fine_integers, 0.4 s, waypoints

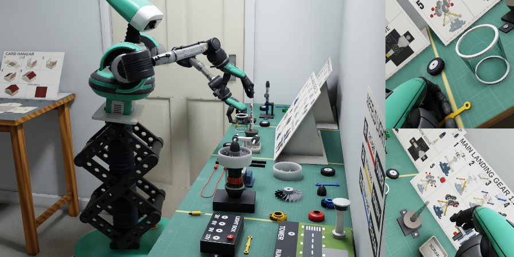R 479 -224 214, -1 0 -100, 97 26 -1, 96, tips 15 -12 123, 21 106 124, 4 106 125, -13 107 122, -28 104 102. L 512 104 -4, 0 -2 -100, -98 20 0, 0, tips 18 -35 106, 19 -56 107, 7 -43 71, -10 -40 63, -21 -39 57. Base. Camera 381 -1990 617, -4 96 -29, 100 3 -2
47887,-22419,21436,-19134,-24849,87,9600,1495,-1207,12305,2111,10567,12423,395,10634,12532,-1254,10670,12162,-2815,10436,10223,51168,10353,-450,19854,-24209,211,0,1777,-3525,10600,1892,-5602,10738,659,-4350,7064,-952,-3977,6276,-2103,-3879,5671,0,0,0

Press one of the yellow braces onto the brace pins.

47904,-22447,21500,-19134,-24848,89,9600,1492,-1200,12307,2112,10562,12425,393,10631,12533,-1256,10666,12164,-2816,10434,10224,51137,10396,46,19852,-24212,190,11,1777,-3925,10400,1964,-5061,10570,665,-4357,6554,-944,-3978,5767,-2067,-3961,5275,0,-1,0
